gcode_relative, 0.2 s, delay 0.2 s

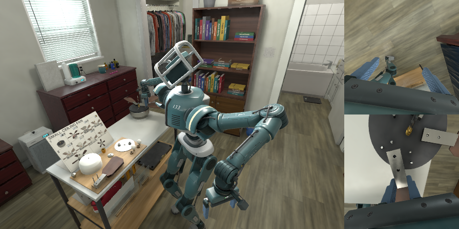R 37 -655 157, -1 -1 -100, -67 -75 1, 26. L 210 528 231, 1 -1 -100, 99 -16 1, 110. Base. Camera 559 822 906, -41 -77 -49, -87 49 -4

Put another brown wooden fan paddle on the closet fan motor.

T1 G91 G1 X-2.8 Y-3.6 Z-10.2 A0.0 B0.0 C0.0 S0.0
